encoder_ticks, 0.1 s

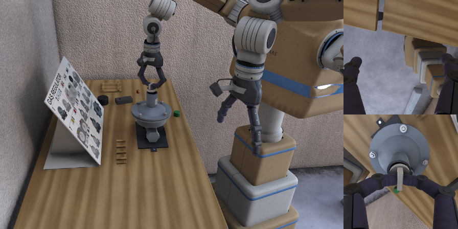R joints 121 19 -129 96 -60 26 -142, 423 -219 216, 0 0 -100, 58 -81 0, 3, tips 0 -11 129, 0 8 130. L joints 136 31 -127 99 -75 36 -120, 398 294 321, 0 0 -100, 0 -100 0, 126, tips 0 75 146, 0 -74 147. Torso joints 553. Base. Camera 810 786 714, -38 -78 -49, -91 40 5
3426,2267,585,3137,1368,2342,431,3,0,-11,129,0,8,130,3600,2405,608,3179,1198,2454,686,126,0,75,146,0,-74,147,553,0,0,2048

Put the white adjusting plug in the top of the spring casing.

3427,2265,587,3151,1366,2326,444,1,0,-5,125,0,-2,124,3600,2406,608,3179,1198,2454,686,126,0,75,146,0,-74,147,553,0,0,2048
